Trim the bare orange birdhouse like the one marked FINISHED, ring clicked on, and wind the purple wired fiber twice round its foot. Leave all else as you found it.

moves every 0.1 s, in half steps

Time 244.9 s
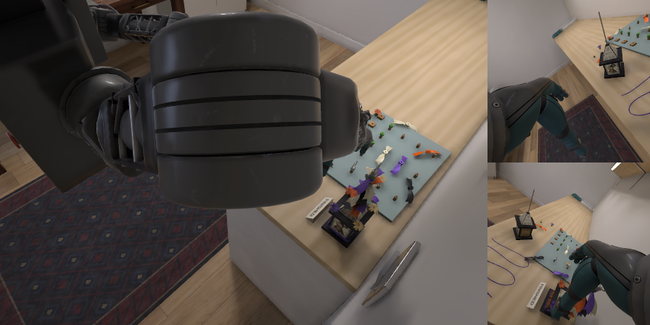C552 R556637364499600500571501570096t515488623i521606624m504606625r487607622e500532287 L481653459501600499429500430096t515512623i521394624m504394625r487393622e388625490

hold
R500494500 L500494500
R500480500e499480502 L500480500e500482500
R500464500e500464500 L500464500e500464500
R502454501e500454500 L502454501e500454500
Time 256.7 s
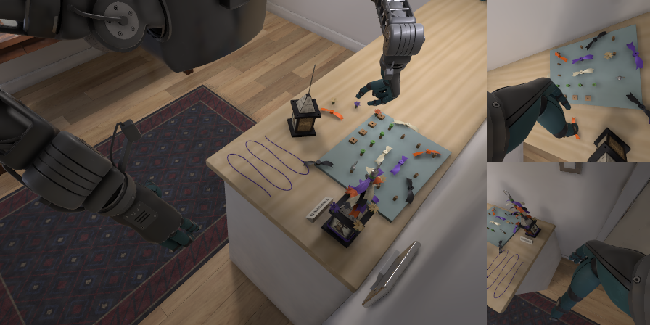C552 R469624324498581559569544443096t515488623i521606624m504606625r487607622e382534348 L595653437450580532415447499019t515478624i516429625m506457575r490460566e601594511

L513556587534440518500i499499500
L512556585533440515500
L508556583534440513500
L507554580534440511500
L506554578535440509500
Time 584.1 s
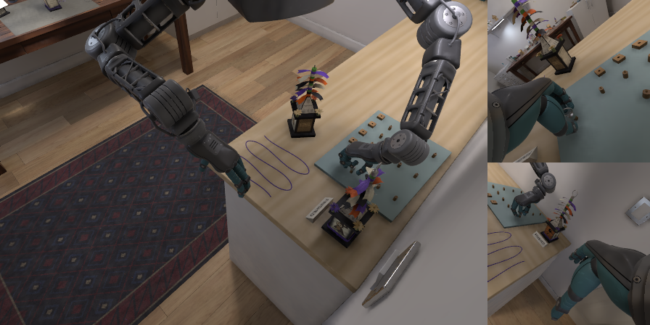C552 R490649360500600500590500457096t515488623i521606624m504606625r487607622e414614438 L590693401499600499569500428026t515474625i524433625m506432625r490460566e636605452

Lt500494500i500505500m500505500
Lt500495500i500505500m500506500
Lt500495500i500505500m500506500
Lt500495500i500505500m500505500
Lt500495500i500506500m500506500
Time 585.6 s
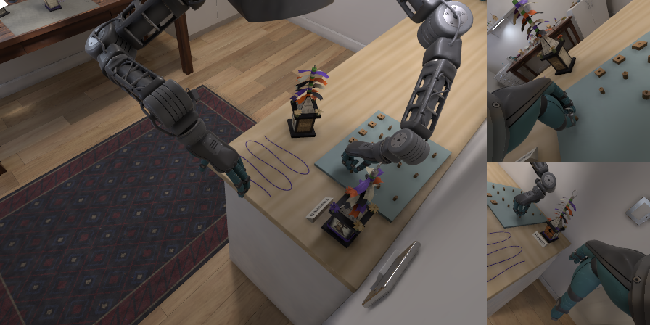C552 R490649360500600500590500457096t515488623i521606624m504606625r487607622e414614438 L590692401499600499569500428006t514465625i524442626m507444625r490459564e636604452

L491456509500504500500
L481434522503508499500e527464503
L468418536503514499500e530454502
L454404552504518500500e526452501
L445398563507522499500e520454500
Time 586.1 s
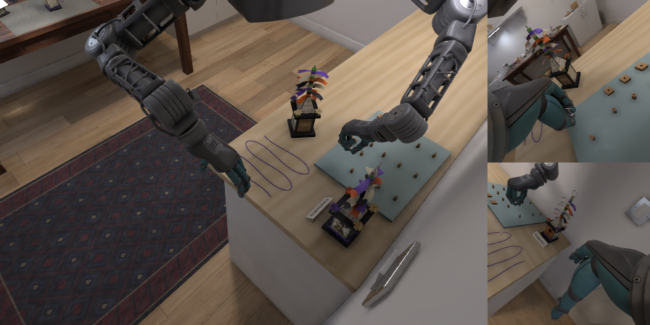C552 R491649360500600500590500457096t515488623i521606624m504606625r487607622e414614438 L583674408499600500561501421006t514464625i524442626m507444625r490459564e643594453

L443396568505524498500e512458497
L441396568504524500500e504458491
L440396569504524500500e501456489
L441396572504524500500e490456482
L440396574504526500500e485456480
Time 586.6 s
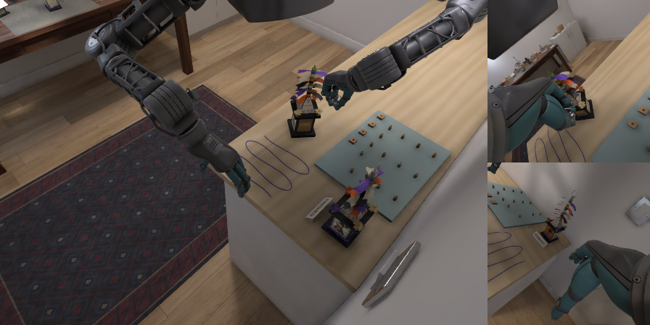C552 R490649360500600500590500457096t515488623i521606624m504606625r487607622e414615438 L568645427501600503542503410006t514464625i524442626m507444625r490459564e644582451

L442402575502526501500
L444422580498528499500
L447444583496530500500e468472474
L455474574496528500500
L467498558497524501500
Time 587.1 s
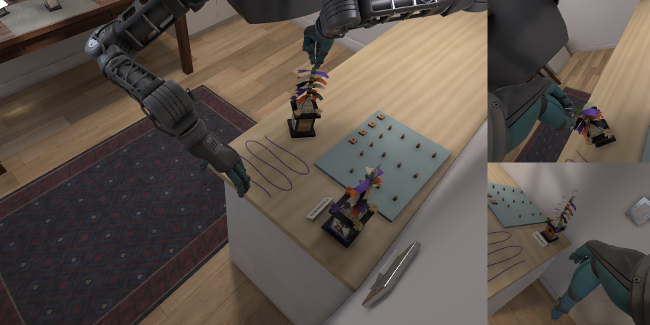C552 R490649360500600500590500457096t515488623i521606624m504606625r487607622e414615438 L553627448502600500517500402006t514464625i524442626m507444625r490459564e637574445

L480510535497514501500
L493512516500506500500
hold
L500502500
hold
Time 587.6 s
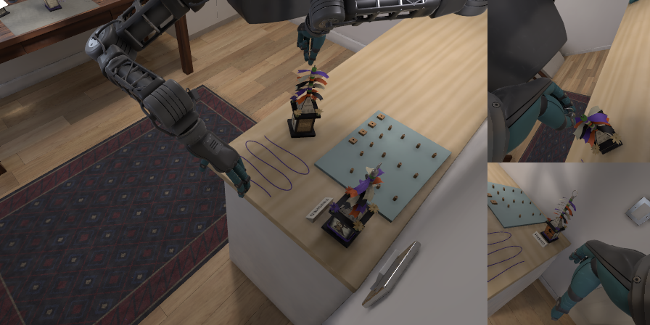C552 R490649360500600500590500457096t515488623i521606624m504606625r487607622e414615438 L551629453502600499511499401006t514464625i524442626m507444625r490459564e635575443

hold
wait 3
L505502498498500499500
L512504497
L519508498497500497500
L520510496498500495500
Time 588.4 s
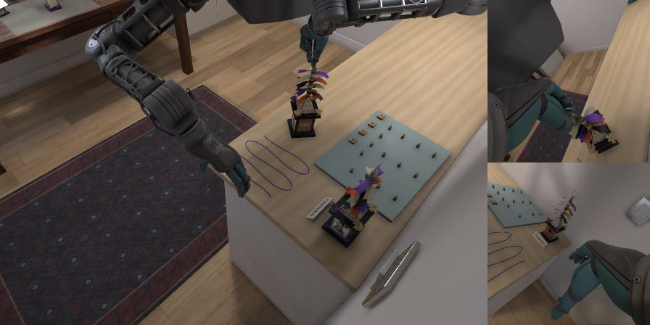C552 R490649360500600500590500457096t515488623i521606624m504606625r487607622e414615438 L554630452504600498511498401006t514464625i524442626m507444625r490459564e636575444

L512508497
L504508500
L501508503
L498508504
L499506502
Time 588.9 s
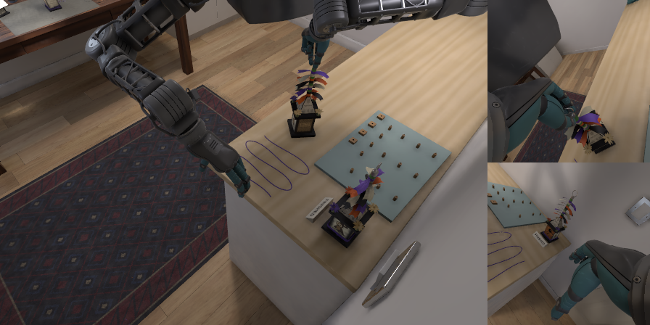C552 R490649360500600500590500457096t515488623i521606624m504606625r487607622e414615438 L555632452504600498511497401006t514464625i524442626m507444625r490459564e637576444

L500504500
hold
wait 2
L500502500
L500504500501500498500
L500504500
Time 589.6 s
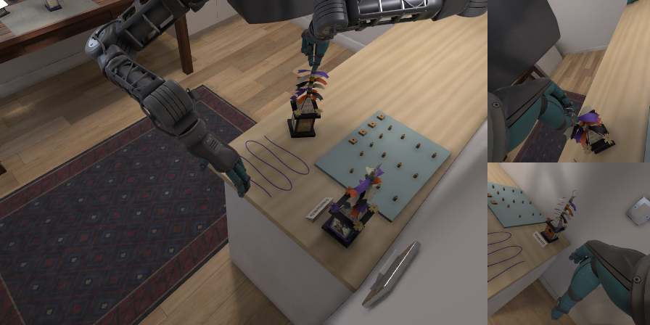C552 R490649360500600500590500457096t515488623i521606624m504606625r487607622e414615438 L555633452505600498511498401006t514464625i524442626m507444625r490459564e637576444

L500504500
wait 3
Lt501498500i500502500
Lt500501500i500501500
Lt500502500i500498500m500498500
Lt500504500i500495500m500495500
Lt501510499i500489499m500488500
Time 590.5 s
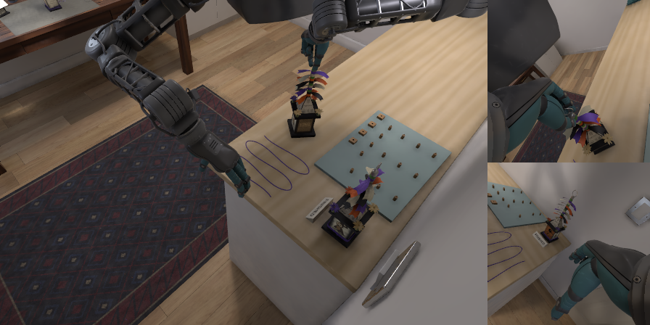C552 R490649360500600500590500457096t515488623i521606624m504606625r487607622e414615438 L555634452505600498511498401010t514467625i524440626m506443625r490459564e636577444

Lt501511499i500488499m500486500r500500501
Lt501508499i500492499m500490500
Lm500496500
Lr500501501
Li500501500
L498498499
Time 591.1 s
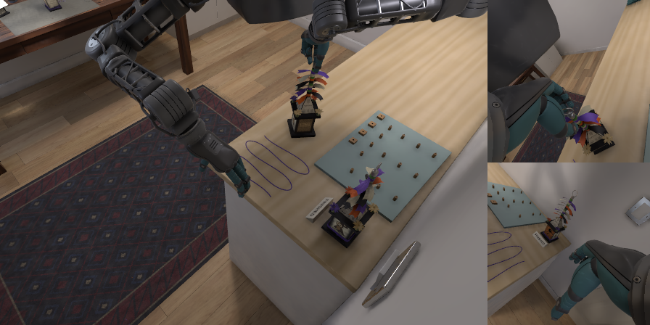C552 R490649360500600500590500457096t515488623i521606624m504606625r487607622e414615438 L555634452505600498511498401032t515477624i524430625m507430625r490460566e636577444

L498494499
L499486502t500499500
L499474502
L500460500
Re500500500 L500448500e500468500
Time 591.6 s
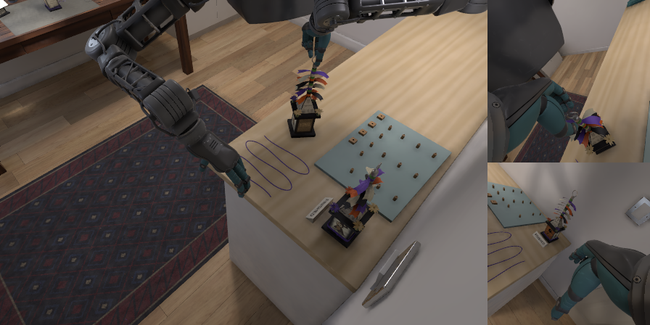C552 R490649360500600500590500457096t515488623i521606624m504606625r487607622e414615438 L554627452505600498511498401031t515476624i524430625m507430625r490460566e636575444

L500450500
L500464500
L499480502500500500500
hold
L500498500
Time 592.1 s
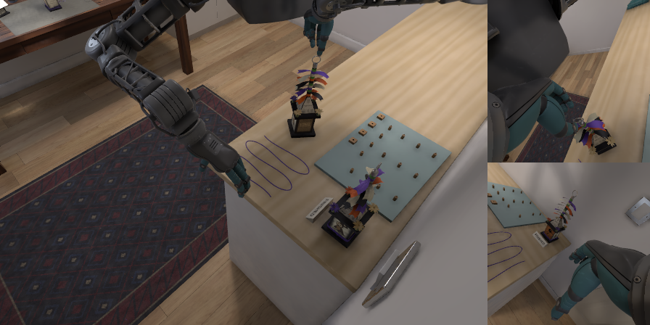C552 R490649360500600500590500457096t515488623i521606624m504606625r487607622e414615438 L554620453505600498511497401031t515476624i524430625m507430625r490460566e637570444

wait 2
Lt505498501i500495501m500499501
Lt528485498i501481501m500486504r500501507
Lt548465485i502455493m500461503r499492533
Lt547447468i502437475m499432487r495451553
Lt522439456i501449474m498435476r493406533
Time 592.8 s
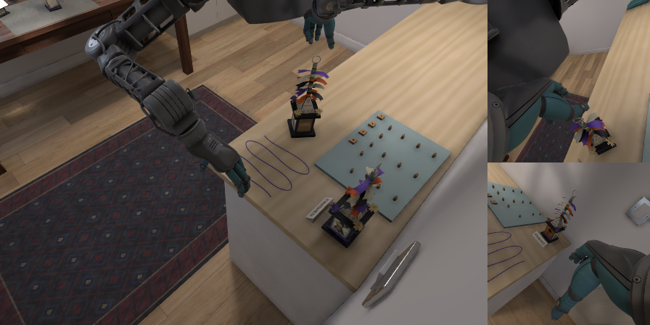C552 R490649360500600500590500457096t515488623i521606624m504606625r487607622e414615438 L554620453505600498511497401042t561447613i526388620m507392629r489453600e637570444

Lt495450462i500475483m498457475r494407502
Lt485469476i500491491
Lt490488490i500495494m499493493
Lt494496499i500495495r500492492
L502504501504500502500
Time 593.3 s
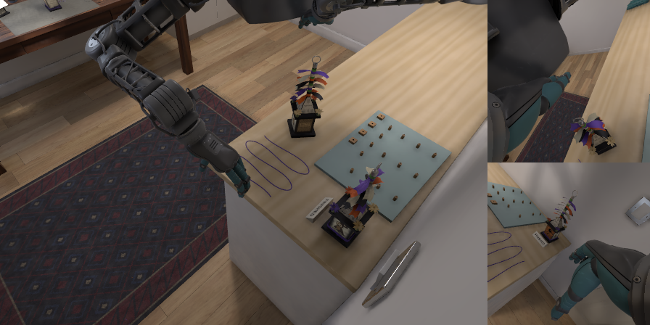C552 R490649360500600500590500457096t515488623i521606624m504606625r487607622e414615438 L554620453505600498511497401029t557396573i526358597m504347602r483359601e637570444

L501510503510498502500r500496496
L501520507522494505500
L500534513537488510500
L502548519547486513500e518576519
L503558521549484513500e516576523
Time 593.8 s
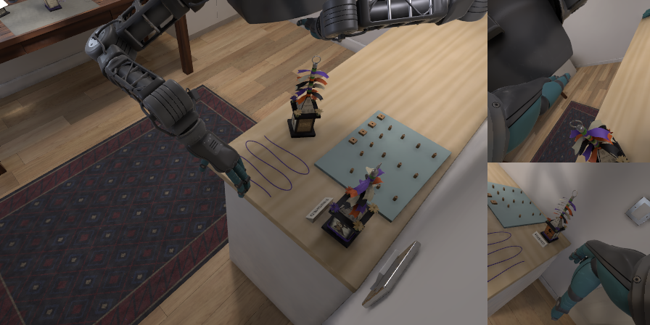C552 R490649360500600500590500457096t515488623i521606624m504606625r487607622e414615438 L555627456498597523517523404029t555396575i526357597m504347602r483355597e639582447

L502556519543486513500
L500548513531490510500
L499534508515494505500
L499522502506498501500
L502510501
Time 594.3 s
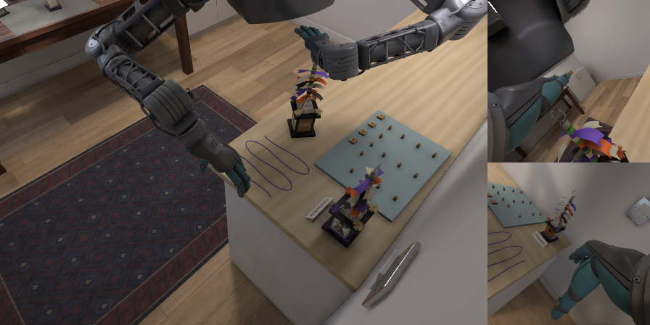C552 R490649360500600500590500457096t515488623i521606624m504606625r487607622e414615438 L554638460488588546522547415029t555396575i526357597m504347602r483355597e641595451

hold
hold
hold
L499512497
L498526499
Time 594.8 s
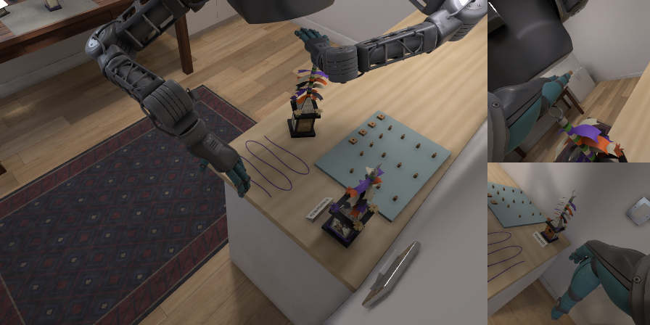C552 R490649360500600500590500457096t515488623i521606624m504606625r487607622e414615438 L554640460488588546522547414029t555396575i526357597m504347602r483355597e641595451

L500528500
L500522500e501506503
L500518500e498500499
L500516500
L500514500
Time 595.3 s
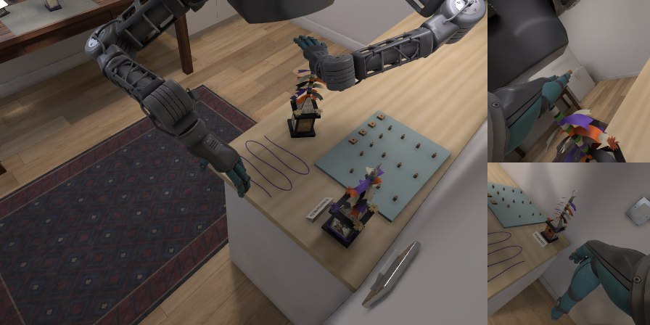C552 R490649360500600500590500457096t515488623i521606624m504606625r487607622e414615438 L554645460488588546522547414029t555396575i526357597m504347602r483355597e640597451

L500514500
L500514500
L500518500
L502522501t500500499
L502526501
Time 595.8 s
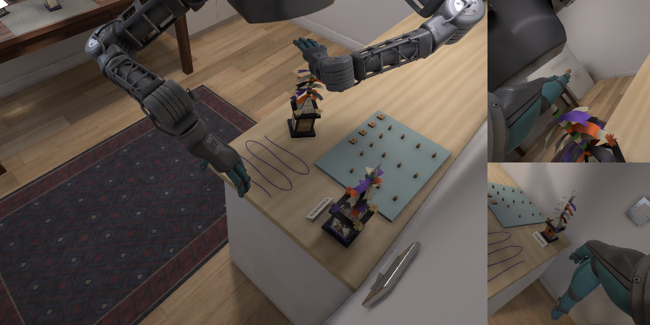C552 R491649360500600500590500457096t515488623i521606624m504606625r487607622e414615438 L554647460489589544521545414029t555396574i526357597m504347602r483355597e639598451

L501526503
L500522504
L500512504
L500500504
L500488504
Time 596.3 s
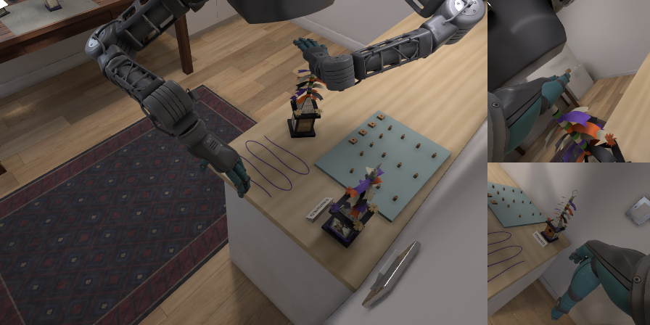C552 R490649360500600500590500457096t515488623i521606624m504606625r487607622e414615438 L554646460489589544522545413029t555396574i526357597m504347602r483355597e640598451

L498478504e503490497
L499470502
L500468500
L500472500
L500480500
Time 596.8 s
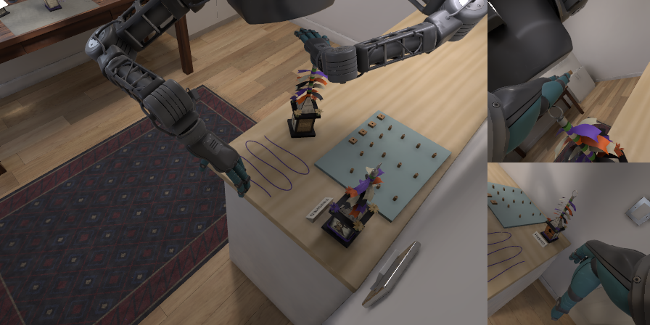C552 R490649360500600500590500457096t515488623i521606624m504606625r487607622e414615438 L554639460488588545522547414029t555396574i526357597m504347602r483355597e640595451

L500490500
hold
hold
R500500500 L500500500
R500492500e500490500 L500492500e502488501
R500480500e500478500 L500478500e502474501
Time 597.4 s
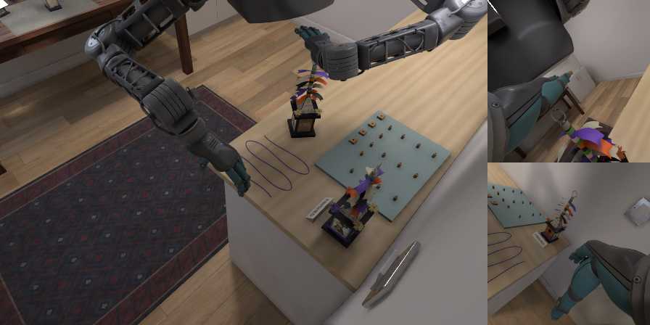C552 R490648360500600500590500457096t515488623i521606624m504606625r487607622e414615438 L554637460488588546522547414029t555396574i526357597m504347602r483355597e641594451

R500464500e500464500 L501466498e502462501
R500454500e500458500 L501454498e502456501
R500446500e499454497 L500446500e502452501
R500452500e499456497 L500452500e502456501
R500458500e500460500 L500460500e502460501
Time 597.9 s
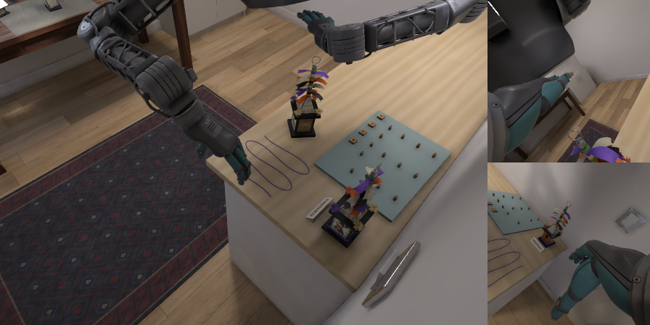C552 R490635360500600500590500457096t515488623i521606624m504606625r487607622e414604437 L554624460488588545522547414029t555396574i526357597m504347602r483355597e641583450

R500462500e500460500 L500462500e502462501
R500462500e500460500 L500462500e502460501
R500460500e500460500 L500460500e502460501
R500460500e500460500 L500460500e502460501
R500460500e500460500 L500460500e502460501
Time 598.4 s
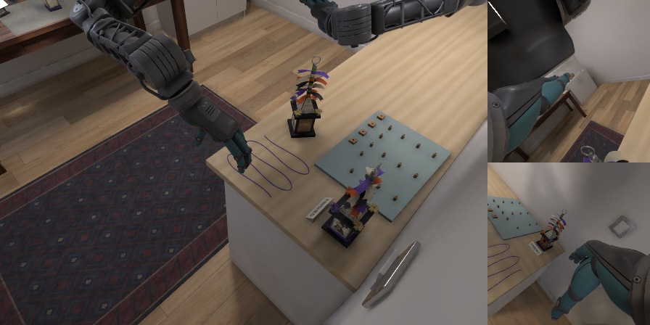C552 R490625360500600500590500457096t515488623i521606624m504606625r487607622e414593437 L554614460488588546522547414029t555396574i526357597m504347602r483355597e641572450

R500462500e500460500 L500462500e502460501
R500468500e501462503 L500468500e499464502
R500482500e501472503 L500482500e499474502
hold
hold
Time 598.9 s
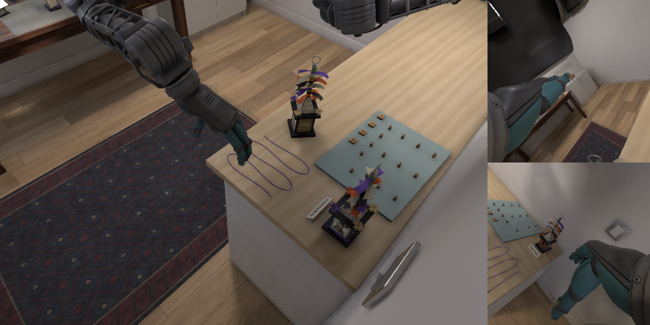C552 R490619360500600500590500457096t515488623i521606624m504606625r487607622e414585438 L554608460488588546522547414029t555396574i526357597m504347602r483355597e641564451

hold
L500498500
hold
B501497500
B503491500
B507482500
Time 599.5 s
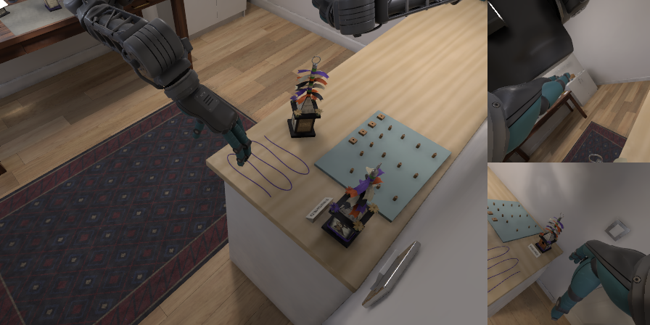C552 R490619359500600500590500457096t515488623i521606624m504606625r487607622e413585437 L554608459489588546522547414029t555396574i526357597m504347602r483355597e640565449

B510472500
B513462499
B516454499
B518447499
B519442500
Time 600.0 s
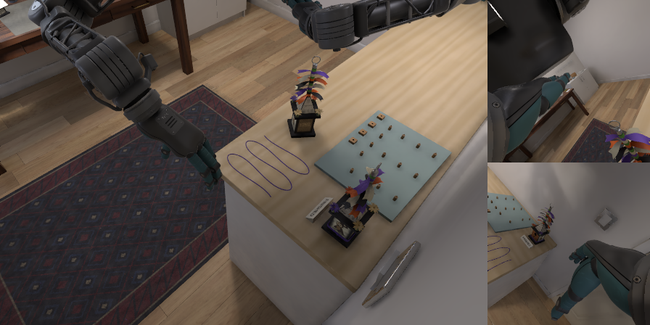C552 R474619343500600500590500457096t515488623i521606624m504606625r487607622e397585421 L538608443489588546522547414029t555396574i526357597m504347602r483355597e624565434

B521438499
B523436499
B523435499
B522436499
B521438499
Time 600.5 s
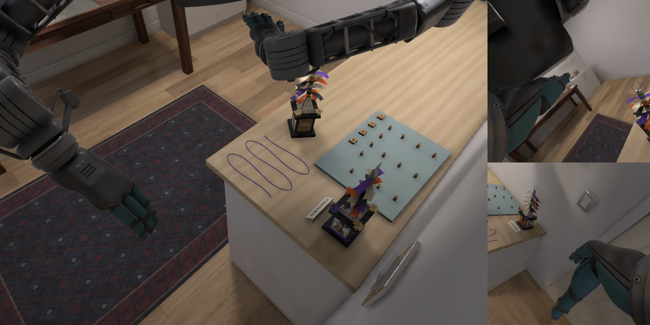C552 R447619318500600500590500457096t515488623i521606624m504606625r487607622e371585396 L512608418489588546521547414029t555396574i526357597m504347602r483355597e598565408

B520441500
B519446500
B517453499
B514461499
B511469500
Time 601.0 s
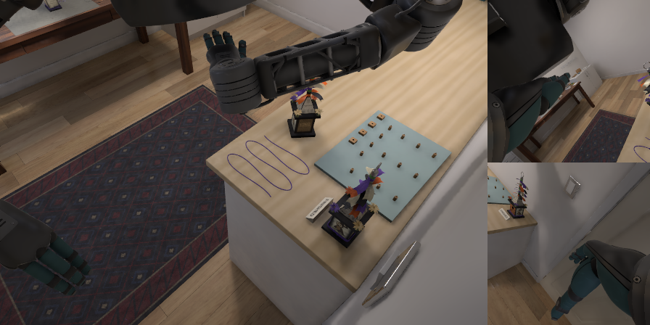C552 R426619297500600500590500457096t515488623i521606624m504606625r487607622e350585376 L491608397489588546521547414029t555396574i526357597m504347602r483355597e577565387

B507478500
B504488500
B502496503
B500500515
B499501532
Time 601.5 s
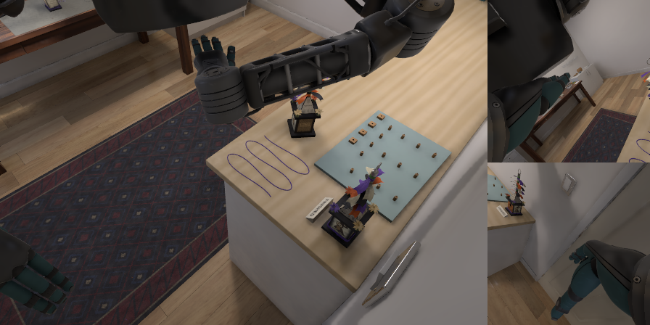C552 R424619292500600500591500458096t515488623i521606624m504606625r487607622e347585369 L487608393488588545522547415029t555396574i526357597m504347602r483355597e573565384

B500500549
B500500561
B500500566
B500500565
B500499558
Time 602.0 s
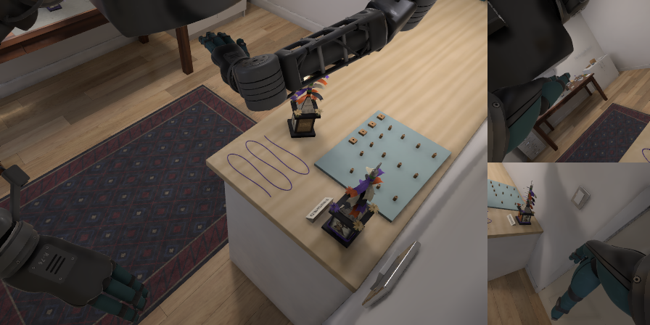C552 R454619287500600500598500479096t515488623i521606624m504606625r487607622e362585346 L494608399479588542540547421029t555396574i526357597m504347602r483355597e580565409

B500499546
B500500529
hold
hold
hold
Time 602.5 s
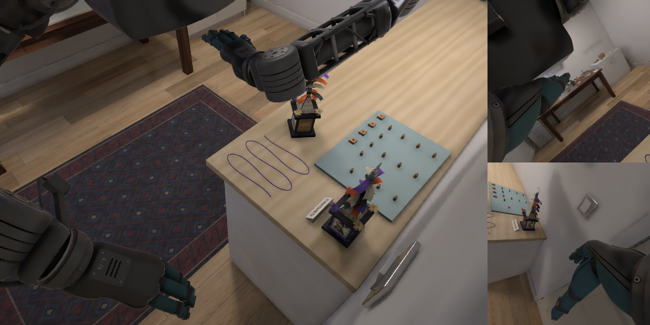C552 R467619287500600500599500488096t515488623i521606624m504606625r487607622e370585336 L496608402475588540547547426029t555396574i526357597m504347602r483355597e581565420

hold
hold
hold
Ri499500500m500491500r500498500
Ri497500500m500470494r500475500
